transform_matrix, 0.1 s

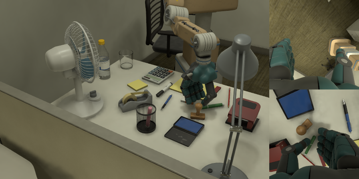R 665 -256 61, 2 1 -100, -90 -43 -2, 25, tips 0 -27 180, 43 24 184, 14 24 184, -14 24 184, -43 24 184. L 467 701 420, 3 0 -100, 0 -100 0, 156, tips 0 97 180, 43 -93 183, 14 -93 183, -14 -93 183, -43 -93 183. Camera 1710 -717 815, -84 14 -53, 18 98 -3
right matrix: 0.427 -0.904 0.021 0.665 -0.904 -0.427 0.006 -0.256 0.004 -0.022 -1.000 0.061; gripper: 0.025; thumb: 0.000 -0.027 0.180; index: 0.043 0.024 0.184; middle: 0.014 0.024 0.184; ring: -0.014 0.024 0.184; little: -0.043 0.024 0.184
left matrix: 1.000 -0.004 0.029 0.467 -0.004 -1.000 -0.002 0.701 0.029 0.002 -1.000 0.420; gripper: 0.156; thumb: 0.000 0.097 0.180; index: 0.043 -0.093 0.183; middle: 0.014 -0.093 0.183; ring: -0.014 -0.093 0.183; little: -0.043 -0.093 0.183

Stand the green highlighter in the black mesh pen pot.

right matrix: 0.428 -0.904 0.021 0.665 -0.904 -0.428 0.006 -0.254 0.004 -0.021 -1.000 0.046
left matrix: 1.000 -0.004 0.028 0.467 -0.004 -1.000 -0.002 0.701 0.028 0.002 -1.000 0.420
